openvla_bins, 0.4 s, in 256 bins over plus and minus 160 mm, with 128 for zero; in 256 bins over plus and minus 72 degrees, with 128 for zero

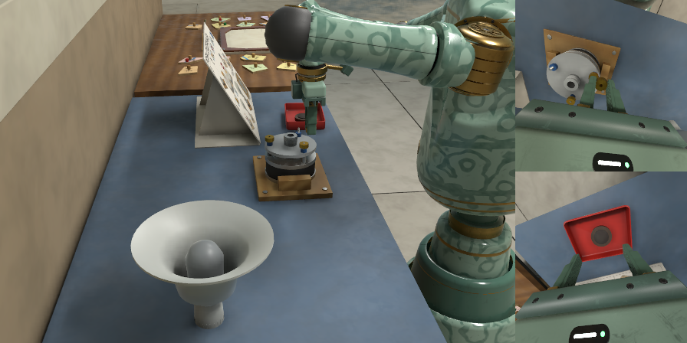R 148 -273 1686, 1 88 48, -1 48 -88, 75. L 125 -105 1283, 3 88 47, 7 47 -88, 19. Base. Camera 688, -1 -88 -47

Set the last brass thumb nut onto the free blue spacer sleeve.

128 128 128 128 128 128 174 118 104 188 126 60 91 1 128 128 128
